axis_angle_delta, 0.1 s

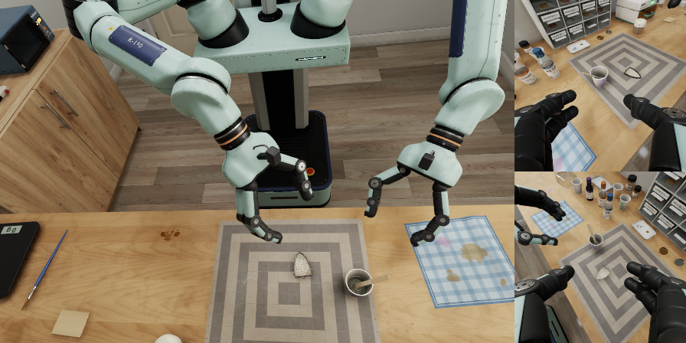R 771 59 213, 37 45 -81, 78 -63 0, 88, tips 0 -56 177, 15 54 178, -15 54 178. L 755 281 127, 60 -45 -67, -60 -80 0, 79, tips 0 52 177, 15 -50 178, -15 -50 178. Camera 1044 85 744, -57 -14 -81, -5 99 -14

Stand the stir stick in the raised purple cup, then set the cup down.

right position: 0.0 0.0 0.0; gripper: 8.8; thumb: 0.0 0.0 0.0; index: 0.0 0.0 0.0; middle: 0.0 0.0 0.0
left position: -0.1 0.1 0.1; rotation: 0.81 0.44 0.38 0.4; gripper: 8.0; thumb: 0.0 0.0 0.0; index: 0.0 0.0 0.0; middle: 0.0 -0.1 0.0
